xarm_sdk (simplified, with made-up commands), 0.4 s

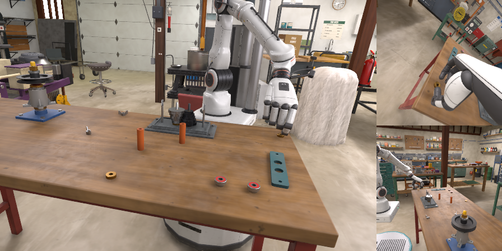R 371 370 14, 0 0 -100, 96 26 0, 16, tips 24 40 154, 25 93 157, 9 62 105, -14 57 94, -31 56 85. Base. Camera 1264 430 334, -84 -41 -35, -46 89 5
arm.set_servo_cartesian([370.7, 370.2, 14.3, 179.8, 0.0, 105.2])
arm.set_gripper_position(100)
arm.move_thumb(24.3, 39.9, 154.4)
arm.move_index(24.6, 92.8, 156.6)
arm.move_middle(9.1, 61.8, 105.5)
arm.move_ring(-14.2, 57.1, 93.8)
arm.move_little(-30.5, 55.7, 84.8)
base.move(0.0, 0.0, 0.0)

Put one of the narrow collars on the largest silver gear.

arm.set_servo_cartesian([372.7, 370.1, -2.4, 179.6, 0.0, 105.2])
arm.move_middle(9.1, 61.9, 105.1)
arm.move_ring(-14.3, 56.7, 93.1)
arm.move_little(-29.6, 55.8, 84.7)
base.move(0.1, -0.1, 0.0)
